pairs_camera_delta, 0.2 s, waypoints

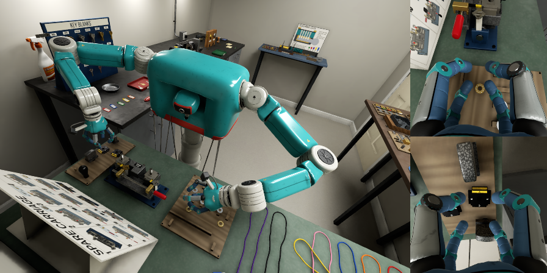R -455 20 810, -14 76 64, -20 -65 73, 52, tips 0 -32 123, 33 0 123, 0 33 123, -32 0 123. L -48 202 623, -82 19 54, -8 -97 22, 30, tips 0 22 123, 21 0 123, 0 -21 123, -21 0 123. Base. Camera 661, 14 -76 -64

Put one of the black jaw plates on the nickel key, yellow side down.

R: position x=+0 y=+0 z=+0 grip=-1 thumb thumb_x=+0 thumb_y=+0 thumb_z=+0 index index_x=+0 index_y=+0 index_z=+0 middle middle_x=+0 middle_y=+0 middle_z=+0 ring ring_x=+0 ring_y=+0 ring_z=+0 | L: position x=+32 y=+8 z=+22 rotation rx=-7.1 ry=+11.9 rz=-19.5 grip=-1 thumb thumb_x=+0 thumb_y=+0 thumb_z=+0 index index_x=+0 index_y=+0 index_z=+0 middle middle_x=+0 middle_y=+0 middle_z=+0 ring ring_x=+1 ring_y=+0 ring_z=-1 | base forward=+0 left=+0 turn_left=+0.0
